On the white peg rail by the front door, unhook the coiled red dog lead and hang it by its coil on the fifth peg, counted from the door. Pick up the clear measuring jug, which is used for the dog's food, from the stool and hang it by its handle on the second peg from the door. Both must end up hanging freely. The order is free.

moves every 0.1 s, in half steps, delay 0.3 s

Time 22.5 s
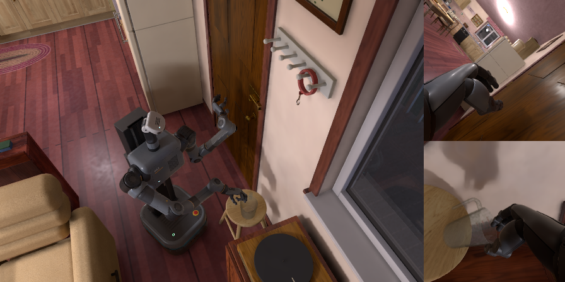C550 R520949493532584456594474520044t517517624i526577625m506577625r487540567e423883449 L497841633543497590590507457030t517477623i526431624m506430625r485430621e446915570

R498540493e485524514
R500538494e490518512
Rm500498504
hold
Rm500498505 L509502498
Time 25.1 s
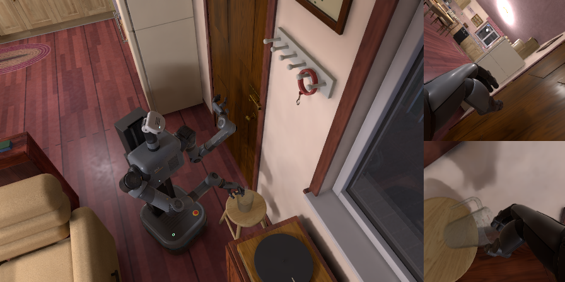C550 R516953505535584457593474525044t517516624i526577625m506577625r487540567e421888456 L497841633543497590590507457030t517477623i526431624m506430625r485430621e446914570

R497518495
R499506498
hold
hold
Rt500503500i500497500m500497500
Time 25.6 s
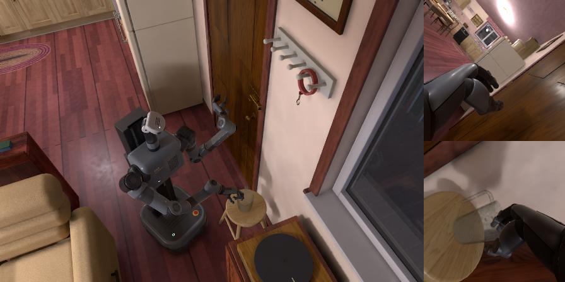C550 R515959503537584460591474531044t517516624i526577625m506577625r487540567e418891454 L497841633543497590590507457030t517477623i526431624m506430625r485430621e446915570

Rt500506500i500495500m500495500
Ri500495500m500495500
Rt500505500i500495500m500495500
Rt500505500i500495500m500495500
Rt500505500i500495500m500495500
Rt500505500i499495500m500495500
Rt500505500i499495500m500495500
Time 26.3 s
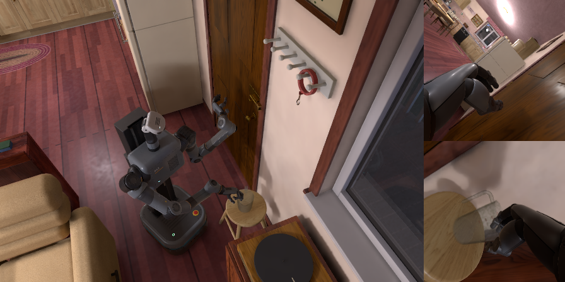C550 R515959503537584460591474531032t517523624i526571625m506571625r487540567e418891454 L497841633543497590590507457030t517477623i526431624m506430625r485430621e446915570

Rt500505500i499495500m500495500
Rt500505500i499494500m500495500
Rt500506500i499494500m500495500
Rt500506500i499494500m500495500
Rt500506500i499494500m500495500
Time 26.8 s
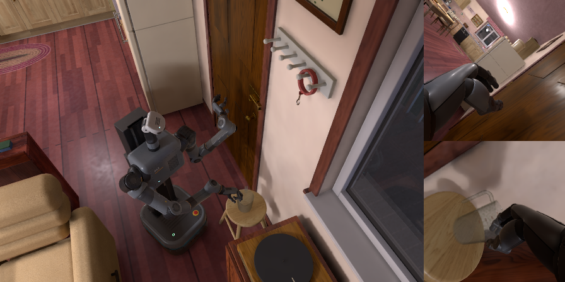C550 R515959503537584460591474531016t517531624i525563625m506563625r487540567e418891454 L497841633543497590590507457030t517477623i526431624m506430625r485430621e446915570

Rt500506500i499494500m500495500
Rt500506500i499494500m500500499
Rt500504498i500497499m500498499r500500499
Rt501511495i500495497m500494497r500500497
Rt502517493i499493496m500490496
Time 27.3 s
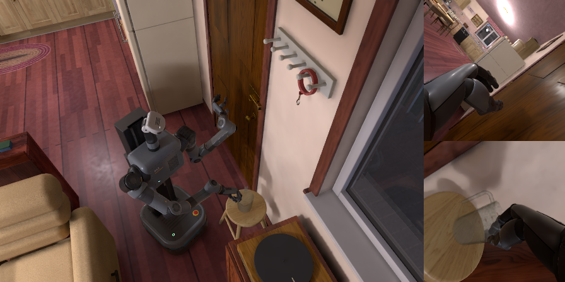C550 R515958503537584460591474531003t517537624i524555625m506557625r487540567e418891454 L497841633543497590590507457030t517477623i526431624m506430625r485430621e446915570

Rt503519492i499492496m500490495r500500497
Rm500491496r500500497
Rt503517493r500500497
Rr500500497
Rr500500497
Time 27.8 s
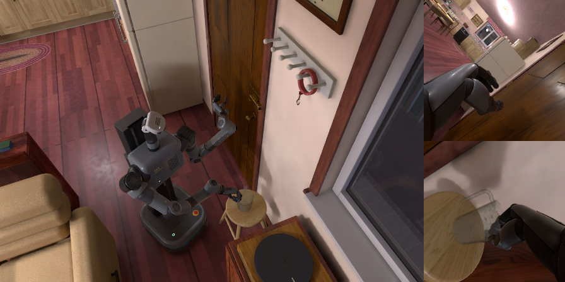C550 R515959503537584460591474531000t517539623i524554624m506556624r487540564e418891454 L497841633543497590590507457030t517477623i526431624m506430625r485430621e446915570

R500498500
R500494500t503517494r500501497e498494499 L500494500e498494499
R500484500e498486499 L500486500e498484499
R500474500e498474499 L498476499e498474499
R500464500r500501499e501464498 L498466499e498466499
R500454500e499458496 L498456499e504460501
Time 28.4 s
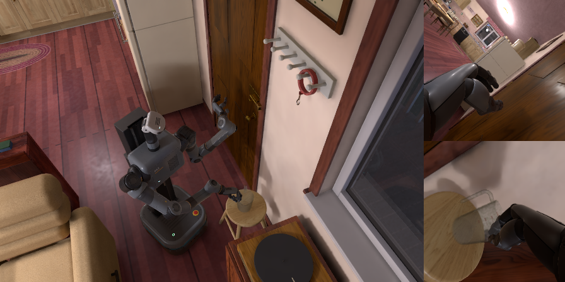C550 R515958503537584460591475531000t517539623i524554624m506556624r487541558e418889454 L497840633543497590590507457030t517477623i526431624m506430625r485430621e446913570

R500446500e500458494 L500448500e512458503
R500452500e499458496 L500452500e508458502
R500456500e499458498 L500456500e502458501
R499456502e499458498 L498458499e498458499
R499456502e499458498 L498458499e500458500
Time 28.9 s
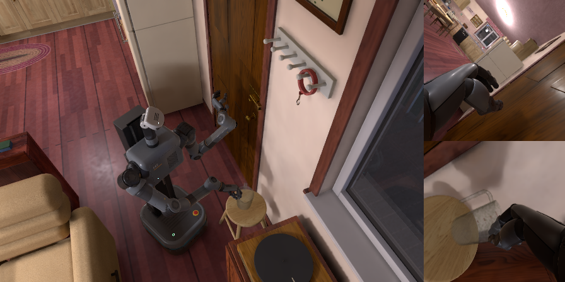C550 R516946503537584460591475531000t517539623i524554624m506556624r487542557e418879453 L497829633543497590590507457030t517477623i526431624m506430625r485430621e447903571

R498460499501500498500e499460498 L500460500e498460499
R500460500e499460498 L500458500e500460500
R500460500e498460499 L500460500e498460499
R499456502e500458500 L498458499e498458499
R499458502e500458500 L498460499e496458499
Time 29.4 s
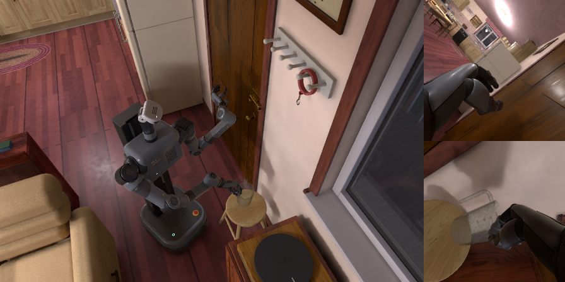C550 R516934503538583460591474531000t517539623i524554624m506556624r487542557e418868453 L497816633543497590590507457030t517477623i526431624m506430625r485430621e448892571

R500458500e500458500 L498460499e498458499
R500458500e499460498 L500458500e500458500
R500456500e499458498 L500458500e502458501
R498458499e499460498 L500458500e500460500
R498460499e498460499 L500460500e498460499
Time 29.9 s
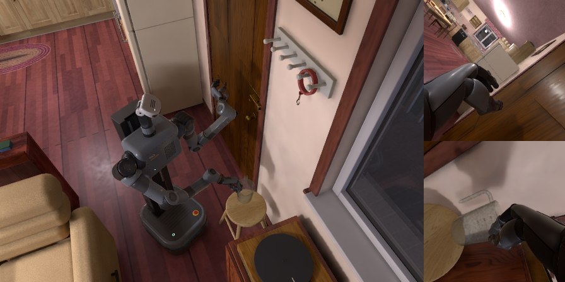C550 R516924503538583460591474531000t517539623i524554624m506556624r487542557e418856453 L497806633543497590590507457030t517477623i526431624m506430625r485430621e447880571

R500460500e500460500 L498460499e498458499
R499460502e500460500 L498462499e496460499
R500458500e501460498 L500460500e500460500
R500460500e499460498 L500460500e500460500
R500464500e499462502 L498464499e494460498
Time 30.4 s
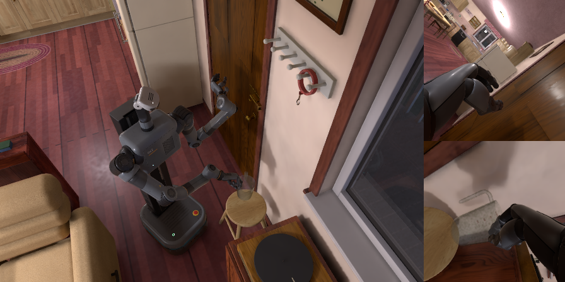C550 R516913503538583460591474531000t517539623i524554624m506556624r487542557e418845453 L497795633543497590590507457030t517477623i526431624m506430625r485430621e447869571

R499472502e498464506 L498472499e485462496
R498482499e499476504 L500482500e488474497
R498492499
L500498500
hold
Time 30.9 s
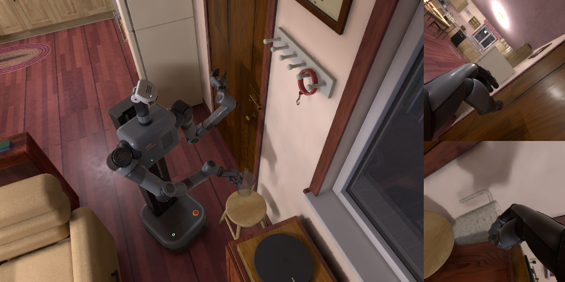C550 R516904504538583460591474531000t517539623i524554624m506556624r487542557e418836454 L497786633543497590590507457030t517477623i526431624m506430625r485430621e445860570

hold
Rt504517494m500490495r500501499
hold
R500492500 L498492499
R500482500e499484498 L500484500e500484500
